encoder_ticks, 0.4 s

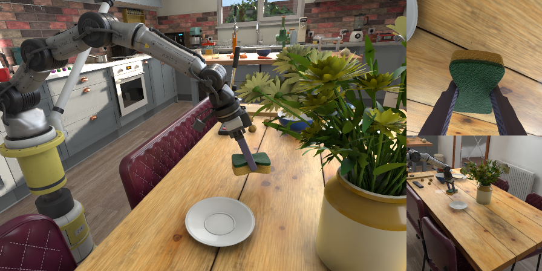R joints -5 53 13 53 8 39 -20, 679 82 71, 36 13 -93, -33 94 0, 44. Camera 758 -487 389, -32 87 -39, 95 32 -6
1991,2652,2196,2652,2145,2497,1825,44

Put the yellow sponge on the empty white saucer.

2101,2592,2237,2716,2211,2474,1665,42
